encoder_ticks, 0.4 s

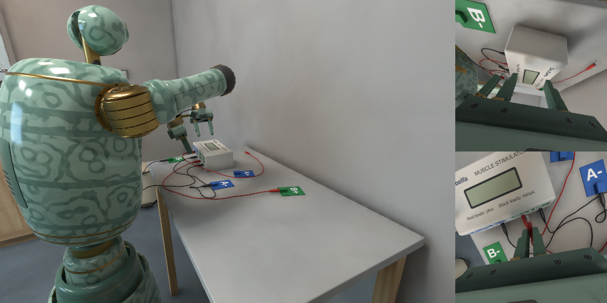R joints 113 -1 -106 106 -130 105 -74, 424 27 86, 29 -19 -94, -53 -85 1, 9. L joints 95 29 -85 65 -85 98 -113, 574 100 119, -28 -61 -75, 91 -42 1, 54. Torso joints 242. Base. Camera -132 -778 400, 66 68 -32, 71 -70 -3
3335,2032,839,3249,570,3238,1206,9,3128,2383,1079,2789,1084,3161,761,54,242,0,0,2048

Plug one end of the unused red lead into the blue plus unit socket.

3290,1908,839,3051,564,3195,1078,0,3127,2382,1079,2788,1084,3161,761,54,242,0,0,2048
